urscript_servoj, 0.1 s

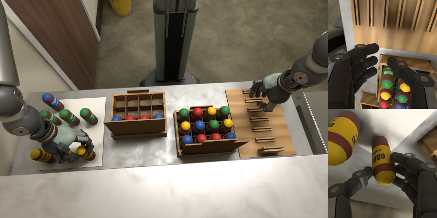R joints 79 51 -107 63 -50 16 -27, 624 -410 110, 17 24 -96, -70 71 6, 35, tips 0 -24 144, 23 21 145, 0 29 147, -23 21 146. L joints 95 36 -118 94 -69 9 -34, 500 229 172, -16 0 -99, 99 -2 -16, 15, tips 0 17 145, 23 -15 146, 0 -15 146, -23 -15 146. Torso joints 924. Base. Camera 767 -141 769, -39 4 -92, 8 100 1
servoj([1.3744, 0.8821, -1.8697, 1.0949, -0.8761, 0.2760, -0.4708]) # right
rq_move(185) # right
set_thumb([0.000, -0.024, 0.144]) # right
set_index([0.023, 0.021, 0.145]) # right
set_middle([0.000, 0.029, 0.147]) # right
set_ring([-0.023, 0.021, 0.146]) # right
servoj([1.6581, 0.6301, -2.0619, 1.6487, -1.2097, 0.1652, -0.5938]) # left
rq_move(225) # left
set_thumb([0.000, 0.017, 0.145]) # left
set_index([0.023, -0.015, 0.146]) # left
set_middle([0.000, -0.015, 0.146]) # left
set_ring([-0.023, -0.015, 0.146]) # left
set_torso([0.924])
set_base([0.000, 0.000, 0.0000])

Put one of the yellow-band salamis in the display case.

rq_move(216) # right
set_thumb([0.000, -0.012, 0.141]) # right
set_index([0.023, 0.017, 0.144]) # right
set_middle([0.000, 0.014, 0.144]) # right
set_ring([-0.023, 0.017, 0.144]) # right
set_middle([0.000, -0.016, 0.146]) # left
set_base([0.000, 0.000, 0.0001])
